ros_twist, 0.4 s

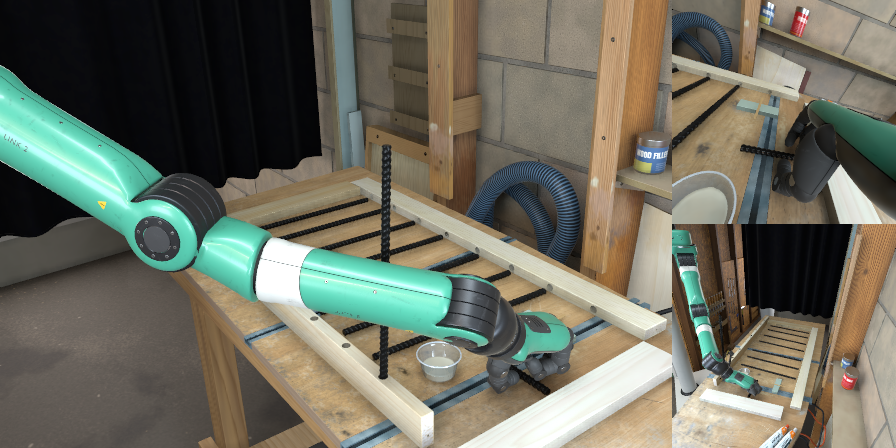R 208 -785 883, 30 5 -95, 53 -84 12, 14, tips 24 34 133, 26 82 135, 8 54 93. Camera -645 -738 1513, 88 23 -41, 22 -97 -7

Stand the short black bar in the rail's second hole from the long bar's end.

twist: {linear: {x: -0.001, y: -0.002, z: -0.004}, angular: {x: 0.00, y: 0.00, z: 0.00}}
gripper: {position: 0.014}
thumb: {thumb_x: 0.000, thumb_y: 0.000, thumb_z: 0.000}
index: {index_x: 0.000, index_y: 0.000, index_z: 0.000}
middle: {middle_x: 0.000, middle_y: 0.000, middle_z: 0.000}
